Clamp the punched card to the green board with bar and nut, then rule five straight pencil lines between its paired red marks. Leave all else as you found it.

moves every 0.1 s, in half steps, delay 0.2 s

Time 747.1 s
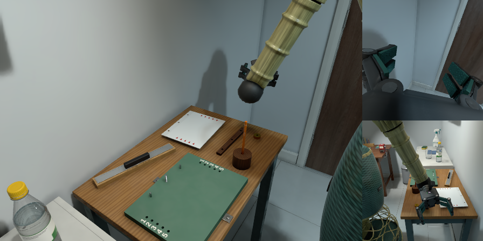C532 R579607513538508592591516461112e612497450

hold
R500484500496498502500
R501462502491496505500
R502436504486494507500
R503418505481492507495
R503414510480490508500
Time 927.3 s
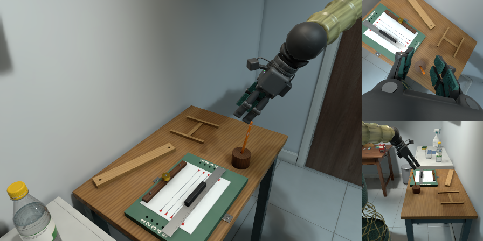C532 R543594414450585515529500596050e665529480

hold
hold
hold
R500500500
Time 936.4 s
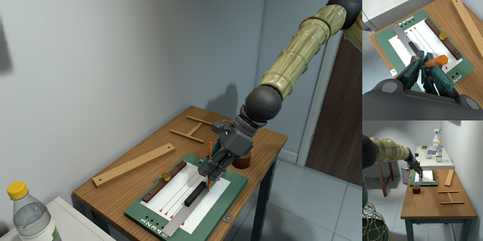C532 R514624386442580484492514599006e628542476

R514506522
R514506522
R515506524
R515506524
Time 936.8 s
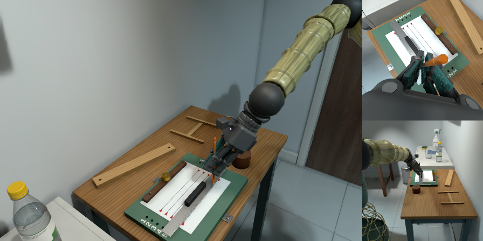C532 R518624390442580484492514599006e633542478

R514506522
R514506520
R512506517
R507506510
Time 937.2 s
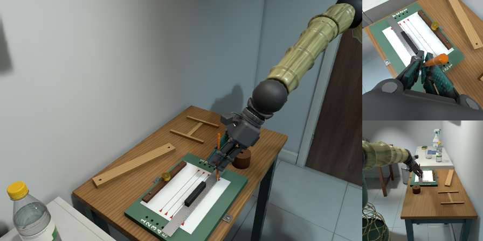C532 R521624395442580484492514599006e638543481

hold
hold
R504492498
R508484499
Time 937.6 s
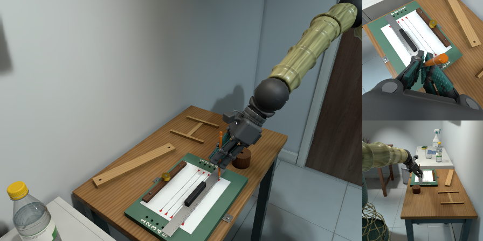C532 R522624397442580484492514599006e641543482

R512474501
R515468509
R522468521e541496512
R533472529e552502518
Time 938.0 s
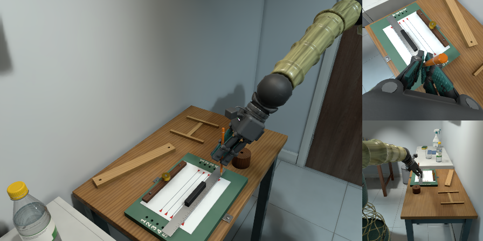C532 R524620397442580485492513599006e643540481

R541474538503506501500e562496516
R546476543505514502500e563486509
R542484540510520502500e552476498
R540492539512526503500e539470489
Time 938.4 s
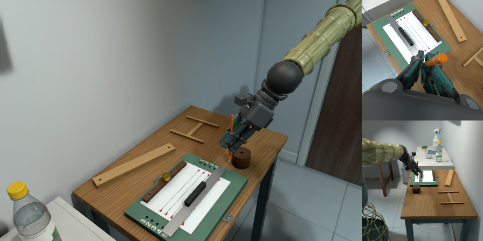C532 R532614404441579488495512599006e654540484

R539496537512530503500e530468484
R538496536512532503500e526470484
R532500532511528504500e515476484
R524508524508522503500e506482489
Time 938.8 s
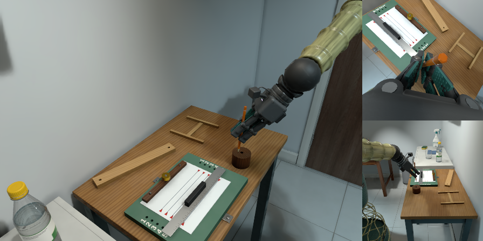C532 R541612413438578505514505599006e664534483

R513518514504512500500e496494495
R504526505e487506501
R500520500502500499500e487506501
hold
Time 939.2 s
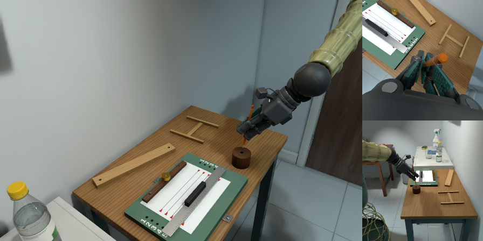C532 R545615417438576517527500596006e666531482

hold
hold
hold
R497502499501500502500
R496506500
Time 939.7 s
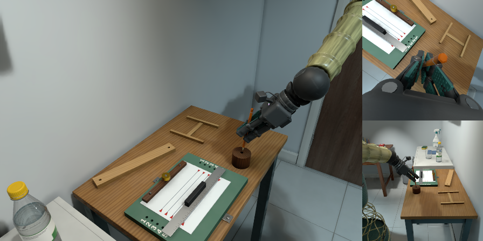C532 R545617417438576518527500596006e665532482

R496510502
R498510501
R499510498
R499512498
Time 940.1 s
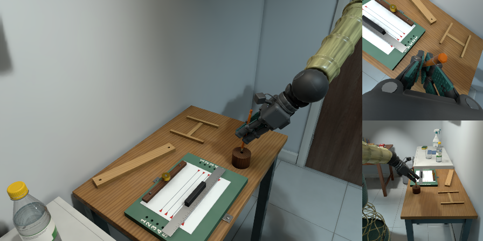C532 R544618417437576518527500596006e664532482

R500512500
R500512500
R498510501
R497510499
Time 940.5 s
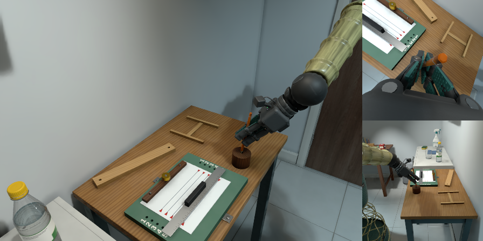C532 R544620417437576518527500596006e663533482

R499510498
R500512500
R498512501e494512507
R497510499
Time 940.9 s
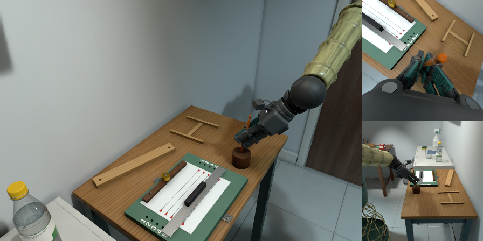C532 R544623417437576518527500596006e661534483

R499510498
R500512500
R500512500
R498510501
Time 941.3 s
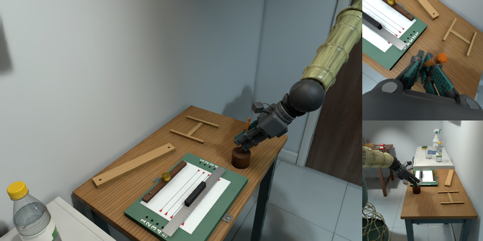C532 R544625417437576518527500596006e660536484

hold
R499502498
hold
R500500500
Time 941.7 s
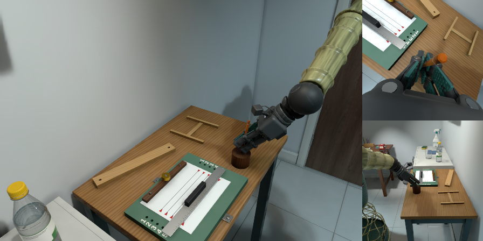C532 R544627417437576518527500596006e659537484

R500498500500502500534
hold
hold
hold
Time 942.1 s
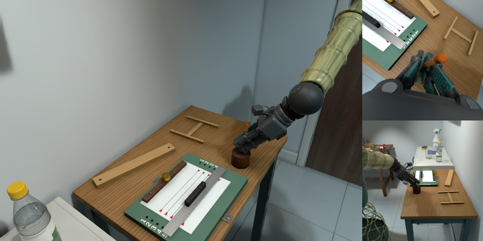C532 R544627417437576518528500596012e659536484

R500496500500500500505
R502478499
R504456498500500500508e526484495
R505434498e537476490
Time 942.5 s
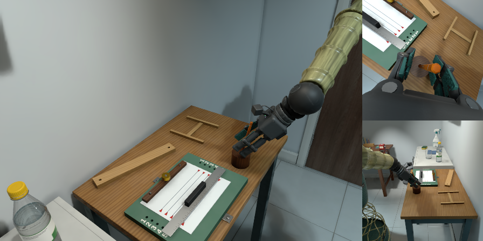C532 R544626417438576518528500596045e659536484

R505420498500500500510e542468486
R507412497e545466484
R506414495500500500510e541468484
R496424491e524470480
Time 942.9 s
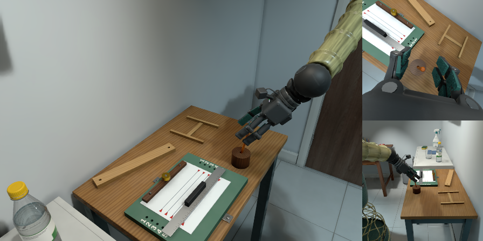C532 R545611417437576518528500596063e666531481

R482434480500500500508e501470478
R461456463e464470470
R447478450500500500506e434468462
R449502440499506498500e420468455
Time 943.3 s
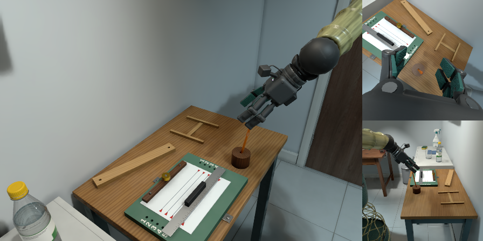C532 R543596414437576518528500596080e671524477

R463516433498512496506e417466447
R471532425498516496500e408468438
R470544419498518496506e400472429
R470558419498520495500e394480425
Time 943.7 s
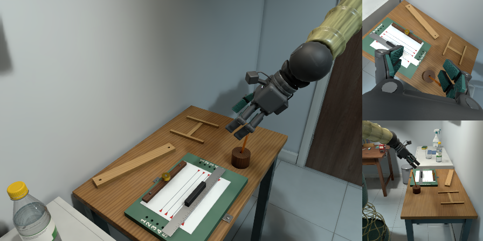C532 R534597401440577521533500594092e655517467

R472562423498520495507e394488425
R472566429498518496500e396498426
R473572431498518496504e401506426
R476570438498516496500e410512431
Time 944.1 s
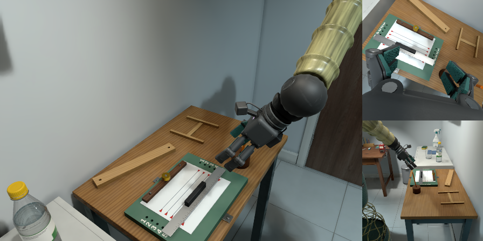C532 R527609384447580528547500588105e632513451

R481564447498514496500e422516439
R486552460499510498500e440516455
R492538473499506498500
R496520486498504501500
